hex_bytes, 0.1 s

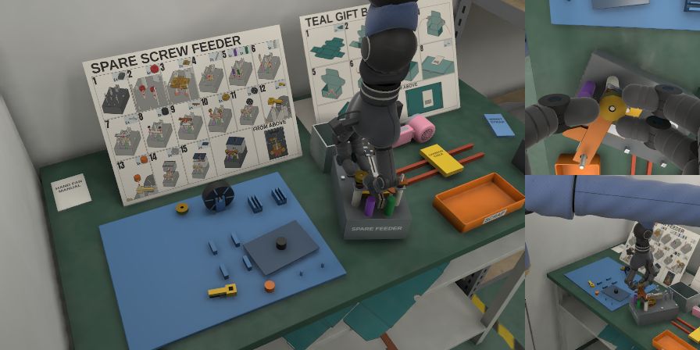R 185 598 624, 0 100 -1, -39 1 92, 16, tips 0 -23 158, 15 17 160, -15 14 159. Base. Camera 734, 0 69 73, 100 0 0

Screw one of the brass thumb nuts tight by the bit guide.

802804802800800800DB9800800800800800800800800800800800800
